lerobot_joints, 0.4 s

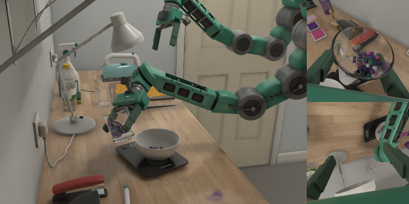R joints -25 36 52 45 151 145 117, 526 127 1231, 8 52 -85, -74 60 30, 104. L joints 11 16 30 64 92 97 12, 580 560 1057, 15 89 -43, 90 -31 -32, 76. Torso joints 406. Base. Camera 264 1435 1494, 21 -91 -36, -97 -23 1
{"right_j1.pos": -25.0, "right_j2.pos": 36.1, "right_j3.pos": 51.9, "right_j4.pos": 44.6, "right_j5.pos": 150.8, "right_j6.pos": 144.6, "right_j7.pos": 116.5, "right_grip.pos": 100, "left_j1.pos": 11.3, "left_j2.pos": 16.4, "left_j3.pos": 30.0, "left_j4.pos": 63.5, "left_j5.pos": 91.8, "left_j6.pos": 97.2, "left_j7.pos": 12.2, "left_grip.pos": 73, "t1.pos": 406.1, "forward.pos": 0.0, "left.pos": 0.0, "turn_left.pos": 0.0}

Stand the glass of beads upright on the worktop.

{"right_j1.pos": -25.0, "right_j2.pos": 36.2, "right_j3.pos": 51.8, "right_j4.pos": 44.5, "right_j5.pos": 150.8, "right_j6.pos": 144.7, "right_j7.pos": 116.5, "right_grip.pos": 100, "left_j1.pos": 12.1, "left_j2.pos": 31.7, "left_j3.pos": 20.4, "left_j4.pos": 50.9, "left_j5.pos": 97.7, "left_j6.pos": 88.2, "left_j7.pos": 36.3, "left_grip.pos": 56, "t1.pos": 406.2, "forward.pos": -0.1, "left.pos": 0.0, "turn_left.pos": 0.0}
